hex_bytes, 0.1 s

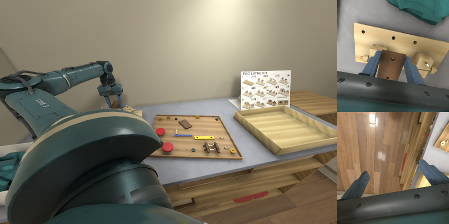R 430 160 75, 0 100 0, -54 0 84, 110. L -308 337 564, 0 100 0, -99 0 -16, 51. Base. Head 57 34. Camera 494, 0 57 83, 100 0 0

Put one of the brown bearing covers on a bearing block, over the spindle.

8008008008008008000007A99427EF800800800A01800800800800800
